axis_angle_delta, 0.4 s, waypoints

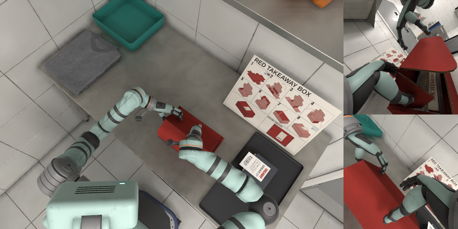R 472 -14 198, -1 10 -99, 99 13 0, 75, tips 13 -5 105, 18 83 105, 3 82 105. L 516 105 137, 5 -48 -87, -52 73 -43, 54, tips 12 -6 104, 18 -76 105, 3 -71 105. Base. Camera 154 -128 1185, 33 22 -92, 57 -82 1

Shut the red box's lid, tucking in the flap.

right position: -0.3 1.8 -2.3; rotation: -0.35 0.40 -0.85 5.1; gripper: 7.5; thumb: 0.0 0.0 0.0; index: 0.0 0.0 0.0; middle: 0.0 0.0 0.0
left position: 0.0 0.0 0.0; gripper: 5.2; thumb: 0.1 -0.1 0.0; index: 0.0 0.4 0.0; middle: 0.0 0.0 0.0
base: 0.0 0.0 0.0
